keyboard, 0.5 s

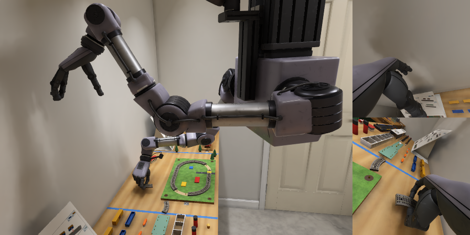R -206 714 1032, 0 100 -1, -37 -1 -93, 11, tips 15 27 108, 22 62 110, 5 44 64, -12 42 58, -28 39 52. L -297 121 662, 0 100 0, 99 0 16, 96, tips 15 12 123, 26 -105 124, 5 -106 125, -16 -106 122, -40 -102 103. Base. Camera 1606, -2 30 95, 100 5 0

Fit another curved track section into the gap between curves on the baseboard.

R> x11 B -20 132 -13.4
